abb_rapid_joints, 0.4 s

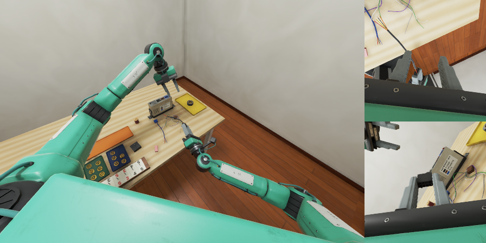R joints 34 24 -78 109 -58 -44 -37, 544 86 169, 82 57 10, 42 -48 -77, 25. L joints 67 31 -45 81 -99 103 62, 684 186 288, -1 -37 -93, 35 -87 35, 46. Torso joints 696. Camera 133 17 684, 65 14 -75, 21 -98 0
T_ROB_R: MoveAbsJ [34.1,23.6,-78.2,109.0,-57.5,-43.8,-37.2], vmax, fine, tool0;
T_ROB_R: g_MoveTo 24.6;
T_ROB_L: MoveAbsJ [66.7,31.0,-45.4,80.9,-99.0,102.7,62.1], vmax, fine, tool0;
T_ROB_L: g_MoveTo 46.1;
Set_torso [695.6];

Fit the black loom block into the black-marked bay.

T_ROB_R: MoveAbsJ [31.8,23.5,-73.3,108.1,-63.8,-35.4,-18.0], vmax, fine, tool0;
T_ROB_R: g_MoveTo 0.0;
T_ROB_L: MoveAbsJ [69.2,32.6,-48.5,81.2,-92.1,102.0,62.3], vmax, fine, tool0;
